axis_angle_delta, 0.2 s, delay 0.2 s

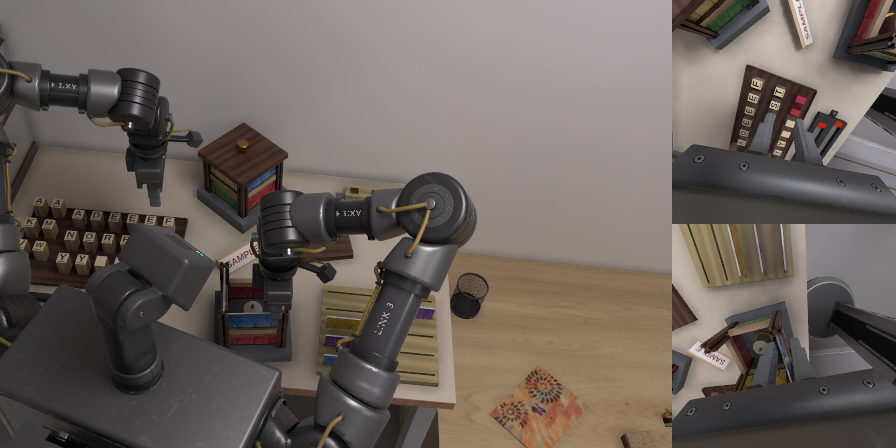R 363 -69 168, 0 1 -100, -91 -41 0, 20. L 489 250 201, 0 0 -100, -90 -43 0, 28. Base. Camera -323 -337 1266, 63 16 -76, 35 -93 10

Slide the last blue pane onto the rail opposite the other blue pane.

right position: 2.1 -9.7 -1.5; rotation: -0.10 0.02 -0.99 4.3
left position: 0.1 -0.1 0.0; rotation: 0.48 0.83 -0.29 0.1
base: 0.0 0.0 0.0
